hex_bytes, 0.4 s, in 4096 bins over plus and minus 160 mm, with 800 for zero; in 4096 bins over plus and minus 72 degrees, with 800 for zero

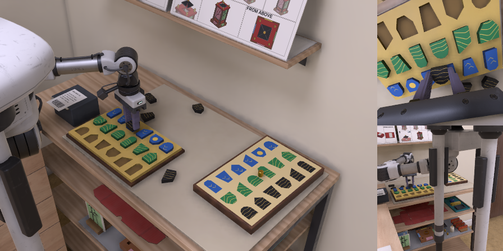R -176 852 1131, 0 100 0, -62 0 78, 35. Base. Camera 1722, 0 61 79, 100 -1 0

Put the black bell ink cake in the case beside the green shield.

BF4B3B81F8097FA781BC9800800800
